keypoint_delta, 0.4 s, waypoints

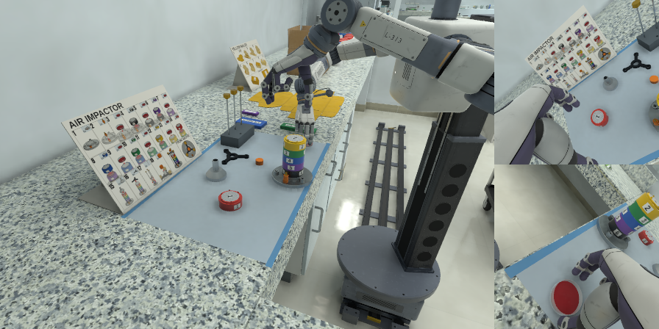R 249 538 1171, 0 100 0, -7 0 -100, 63, tips 15 8 124, 24 86 125, 6 86 125, -10 40 66, -22 39 59. L 102 236 739, 0 100 0, 91 0 -40, 82, tips 15 2 124, 24 -94 126, 6 -95 125, -10 -40 66, -21 -39 60. Base. Camera 567, 0 49 87, 100 0 0

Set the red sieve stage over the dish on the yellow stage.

R500512500500499505499499496t500500500i500500500m500500500r500500500l500500499 L500500500496500502504500498t500500500i500500500m500500500r500500500l500500500 B500500500
